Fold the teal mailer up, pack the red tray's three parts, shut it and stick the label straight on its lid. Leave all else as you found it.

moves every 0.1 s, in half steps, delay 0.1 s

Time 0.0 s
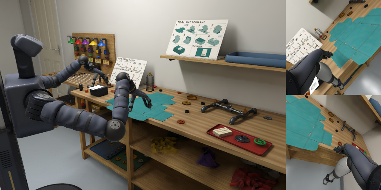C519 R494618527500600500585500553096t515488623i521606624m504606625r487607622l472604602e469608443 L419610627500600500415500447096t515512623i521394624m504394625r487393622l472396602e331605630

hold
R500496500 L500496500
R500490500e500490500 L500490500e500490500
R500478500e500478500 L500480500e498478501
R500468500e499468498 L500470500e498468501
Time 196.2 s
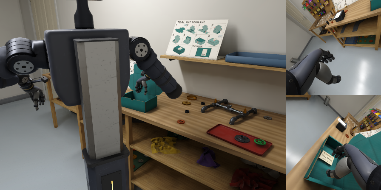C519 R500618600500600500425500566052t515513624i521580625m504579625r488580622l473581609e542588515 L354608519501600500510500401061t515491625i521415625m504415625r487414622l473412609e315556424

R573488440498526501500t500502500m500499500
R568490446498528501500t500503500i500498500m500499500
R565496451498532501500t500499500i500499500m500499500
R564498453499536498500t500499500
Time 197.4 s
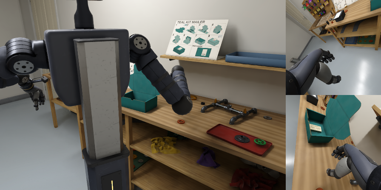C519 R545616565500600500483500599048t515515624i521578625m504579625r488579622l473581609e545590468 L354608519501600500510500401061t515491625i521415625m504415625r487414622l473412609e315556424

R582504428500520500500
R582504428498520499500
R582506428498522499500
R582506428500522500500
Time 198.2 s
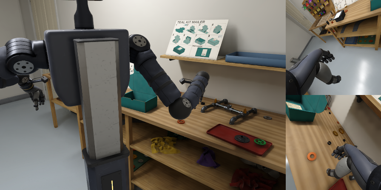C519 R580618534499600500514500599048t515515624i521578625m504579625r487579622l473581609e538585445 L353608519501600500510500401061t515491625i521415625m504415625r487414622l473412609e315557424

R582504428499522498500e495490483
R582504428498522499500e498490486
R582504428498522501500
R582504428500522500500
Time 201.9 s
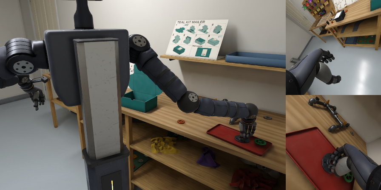C519 R633646490500600500552500586024t515529623i521568625m504567624r487565622l473567609e548580452 L353608519501600500510500401061t515491625i521415625m504415625r487414622l473412609e315557424

Rt502517495i500488497m500494499r500497500l500498500
Ri499488497l500498500
R500500500
R500486500
R500468500
R497442503
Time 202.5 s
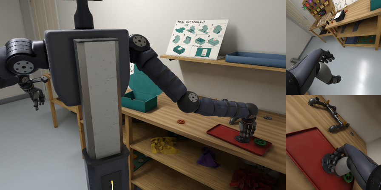C519 R633645490500600500552500586023t515529624i521567625m504567625r487562622l473563609e548580452 L354608519501600500510500401061t515491625i521415625m504415625r487414622l473412609e315557424

R491422507
R477416515
R463420525
R446434538m500494498e472500468
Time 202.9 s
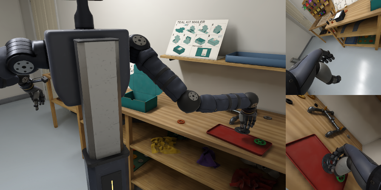C519 R630631491500600500552500586023t515529624i521567625m504567625r487562622l473563609e546577445 L354608519501600500510500401061t515491625i521415625m504415625r487414622l473412609e315557424

R433450552e469510478
R424470563
R420484570501498502500
R418492572
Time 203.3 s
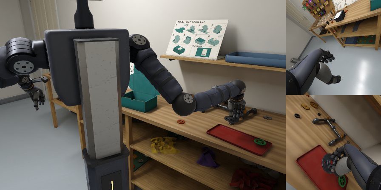C519 R617620501500600500552500585023t515529624i521567625m503566625r487562622l473563609e539578439 L354608519501600500510500401061t515491625i521415625m504415625r487414622l473412609e315556424

R418494572
R419496574500498500500
R418496572500496500500
R418496572t501517495m501493497e484530523
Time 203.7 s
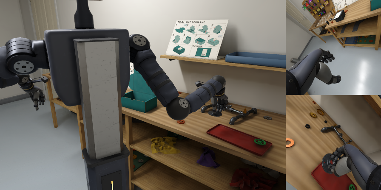C519 R600619517500600500551500586023t515529624i521567625m503566625r487562622l473563609e534583439 L354608519501600500510500401061t515491625i521415625m504415625r487414622l473412609e315556424

R417494573501498502500
R417494575501498502500
R418494572
R418496572500498500500
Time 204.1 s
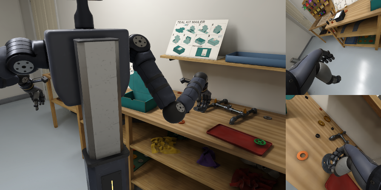C519 R584618530500600500550500587023t515529624i521567625m504566625r487562622l473563609e531589445 L354608519501600500510500401061t515491625i521415625m504415625r487414622l473412609e315556424

R418496572500496500500
R417494573
R418494572
R418496572501498502500
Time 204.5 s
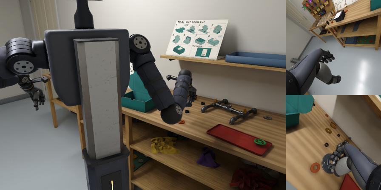C519 R564617547500600500548500588023t515529624i521567625m504566625r487562622l473563609e530595454 L354608519501600500510500401061t515491625i521415625m504415625r487414622l473412609e315556424

R418496572
R417494573500498500500
R417494573500498500500
R416496571500496500500
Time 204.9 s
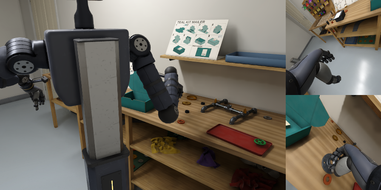C519 R549616561499600500547500588023t515529624i521567625m504566625r487562622l473563609e529601469 L354608519501600500510500401061t515491625i521415625m504415625r487414622l473412609e315556424

R415496569
R415496567502496501500
R415498567502496501500
R412500566500496500500
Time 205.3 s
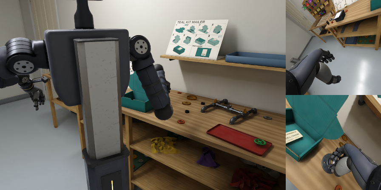C519 R529616578500600500545500589023t515529624i521567625m504566625r487562622l473563609e524604485 L353608519501600500510500401061t515491625i521415625m504415625r487414622l473412609e315556424

R412502566500494500500
R417510567
R425518567500496500500
R441522556
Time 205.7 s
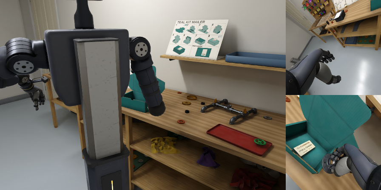C519 R511617592500600500542500591023t515529624i521567625m504566625r487562622l473563609e516606500 L353608519501600500510500401061t515491625i521415625m504415625r487414622l473412609e315556424

R461520540501498502500
R481512520
hold
hold
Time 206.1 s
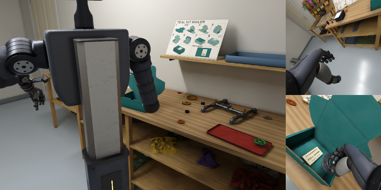C519 R501621601499600499541501591023t515529624i521567625m504566625r487562622l473563609e511606508 L353608519501600500510500401061t515491625i521415625m504415625r487414622l473412609e315556424

hold
R500518500
R501542502
R503568503
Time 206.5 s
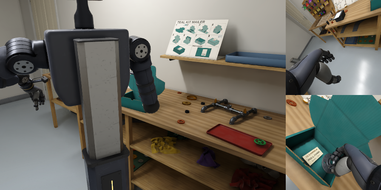C519 R501622601499600500541500591023t515529624i521567625m504566625r487562622l473563609e511606507 L353608519501600500510500401061t515491625i521415625m504415625r487414622l473412609e315556424

R503582503
R502584501t500517495i500489497m500492496
R502572501
R500550500
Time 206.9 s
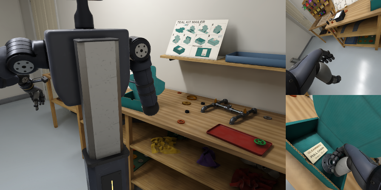C519 R502638602499600499540501591023t515528624i521566625m504566625r487562622l473563609e510607502 L354608519501600500510500401061t515491625i521415625m504415625r487414622l473412609e315556424

R499530498
R500512500502500499500
R502502499
hold
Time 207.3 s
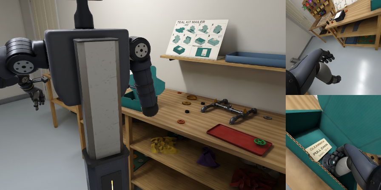C519 R502646602499600500540500591023t514528624i521566625m503566624r487562622l473563609e509608501 L353608519501600500510500401061t515491625i521415625m504415625r487414622l473412609e315556424

hold
Rt501513497i499492498m501494498
Rt500504499i500497499m500498499
Rt500499500i500501500m500501500r500501500l500501500
Rt500498500i500502500m500502500r500503500l500503500
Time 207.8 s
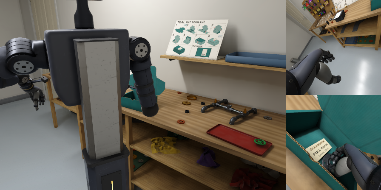C519 R502646602500600500540500591024t514528624i521566625m503566624r487562622l473563609e509608501 L353608519501600500510500401061t515491625i521415625m504415625r487414622l473412609e315556424

Rt500497500i500503500m500503500r500504500l500504500
Rt500496500i500504500m500504500r500505500l500504500
Rt501493500i500507500m500507500r500510500l499509501
Rm500506501r500510500l500514500
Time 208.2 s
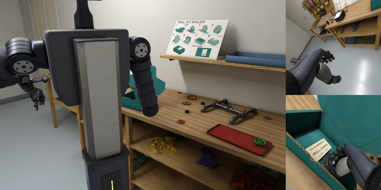C519 R502646602500600500540500591030t514524624i521570625m503569624r487566622l473567609e509608501 L353608519501600500510500401061t515491625i521415625m504415625r487414622l473412609e315556424

Rm501504501r500508500l500510500
Rl500504499
hold
hold
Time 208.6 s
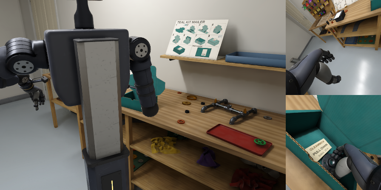C519 R502646602499600500541500591042t515519624i521575625m504575625r487576622l473579609e509608501 L353608519501600500510500401061t515491625i521415625m504415625r487414622l473412609e315556424

R500496500
R500484500
R499470498
R497452497m500501500
R497434497
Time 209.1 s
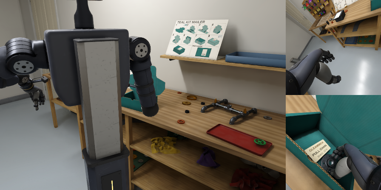C519 R502644602499600500541500591042t515518624i521575625m504575625r487576622l473579609e509608501 L353608519501600500510500401061t515491625i521415625m504415625r487414622l473412609e315556424

R497422497e510494522
R497422497
R498436499
R499456498
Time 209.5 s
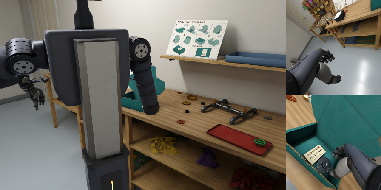C519 R501628601500600501541500591042t515518624i521575625m504576625r487576622l473579609e511607504 L353608519501600500510500401061t515491625i521415625m504415625r487414622l473412609e315557424

R499478498
hold
hold
hold
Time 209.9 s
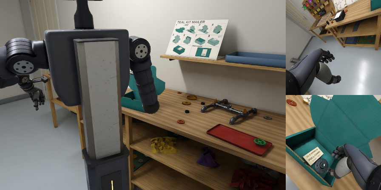C519 R501622601499600500541500591042t515518624i521575625m504576625r487576622l473579609e510606507 L353608519501600500510500401061t515491625i521415625m504415625r487414622l473412609e315557424

R505490482500504500500t500491500i500509500m500508500r500509499l500508500
R513480457500510500500t500485500i500515500m500514500r500514500l500511500
R525470433500518500500
R540468420500524500500
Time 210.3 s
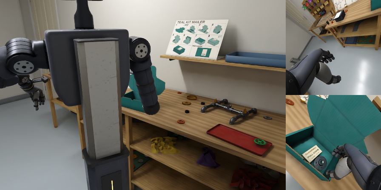C519 R503619595499600500545500589063t515508624i522586626m504586625r487587622l472588609e511607504 L353608519501600500510500401061t515491625i521415625m504415625r487414622l473412609e315557424

R557476422498530501500l500503499
R571490428498536499500
R581498432498538499500
R588500434498536501500e517498448
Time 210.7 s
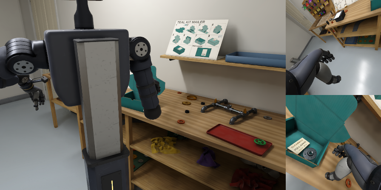C519 R516615579500600500564500577072t515503624i521590625m504590625r487590622l472592608e512608493 L353608519501600500510500401061t515491625i521415625m504415625r487414622l473412609e315557424

R588500434500532500500e525494447
R589502434499528498500e545486440
R589504434499522498500e546482435
R589502434500518500500e538480434
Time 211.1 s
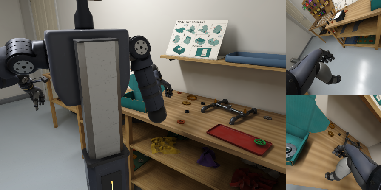C519 R535615565500600500580500560072t515503624i521590625m504590625r487590622l472592608e517607481 L353608519501600500510500401061t515491625i521415625m504415625r487414622l473412609e315557424

R588504430498516501500e542472426
R588502430499514498500e537468425
R591502431499514498500e510478437
R591504431500514500500e492488448
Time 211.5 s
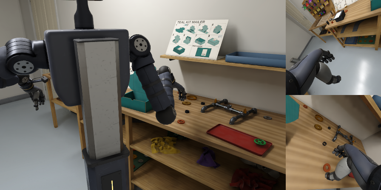C519 R554615550500600500586500551072t515503624i521590625m504590625r487590622l472592608e526601466 L353608519501600500510500401061t515491625i521415625m504415625r487414622l473412609e315557424

R589504432500514500500e495484452
R588504430500514500500e504480453
R590504429499514498500
R590504429499514498500
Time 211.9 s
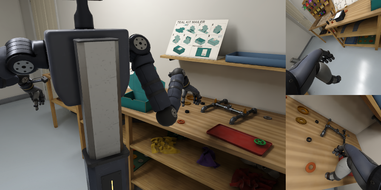C519 R573616536499600500591501542072t515503624i521590625m504590625r487590622l472592608e526598455 L353609519501600500510500401061t515491625i521415625m504415625r487414622l473412609e315556424

R589504432500514500500
R589504432500514500500
R589504432499514498500
R588504430499514498500
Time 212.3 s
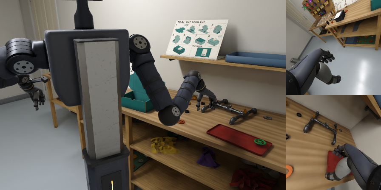C519 R590617523499600500594501534072t515503624i521590625m504590625r487590622l472592608e527594449 L353608519501600500510500401061t515491625i521415625m504415625r487414622l473412609e315557424

R590502429500514500500
R591502431500514500500
R589502432499514498500
R589504432499514498500
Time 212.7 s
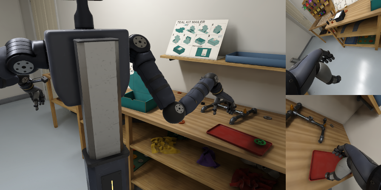C519 R611618506499600501597501523072t515503624i521590625m504590625r487590622l472592608e532589446 L353608519501600500510500401061t515491625i521415625m504415625r487414622l473412609e315557424

R588504430499514498500
R589504432499514498500
R587508432499514498500
R586516435500512500500
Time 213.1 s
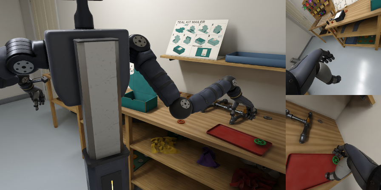C519 R630619492500600501599500513072t515503624i521590625m504590625r487590622l472592608e538584445 L353608519501600500510500401061t515491625i521415625m504415625r487414622l473412609e315557424

R580534443500510500500
R570550452499506498500
R552554465
R535546478
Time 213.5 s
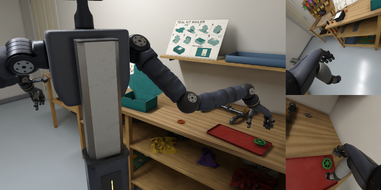C519 R646627480499600501600501507072t515503624i521590625m504590625r487590622l472592608e547580449 L354608519501600500510500401061t515491625i521415625m504415625r487414622l473412609e315557424

R516528489
hold
hold
hold
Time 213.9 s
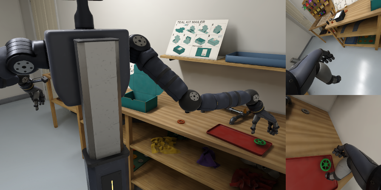C519 R650631478500600501600500507072t515503624i521590625m504590625r487590622l472592608e549579452 L353608519501600500510500401061t515491625i521415625m504415625r487414622l473412609e315557424

R501520502
R502540501498500501500
R502554501
R501552502
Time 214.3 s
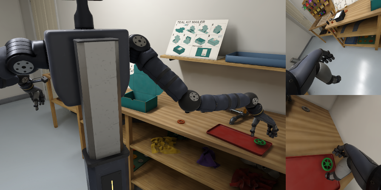C519 R650637478500600500600500507072t515503624i521590625m504590625r487590622l472592608e549580454 L353608519501600500510500401061t515491625i521415625m504415625r487414622l473412609e315557424

R498544501
R500528500
R500514500
hold
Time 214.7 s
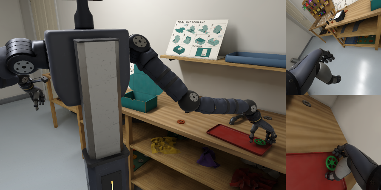C519 R650645478500600500600500507072t515503624i521590625m504590625r487590622l472592608e550581457 L353608519501600500510500401061t515491625i521415625m504415625r487414622l473412609e315557424

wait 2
Rt500506500i500495500m500496500r500497499l500493501
Rt500507500i500494500m500495500r500496499
Rt500507500m500495500r500496500l500493501
Rt500506500i500494500m500495500r500495500l500495500
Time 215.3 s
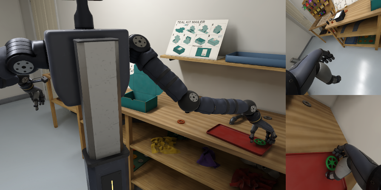C519 R650645478500600500600500507065t515507624i521588625m504587625r487587621l473586609e549581457 L353608519501600500510500401061t515491625i521415625m504415625r487414622l473412609e315557424

Rt500505500i500494500m500495500r500495500l500495500
Rt500505500i500495500m500495500r500495500l500496500
Rt500504500i500495500m500495500r500495500l500496500
Rt500499500i500495500m499500500r500495500l500495500
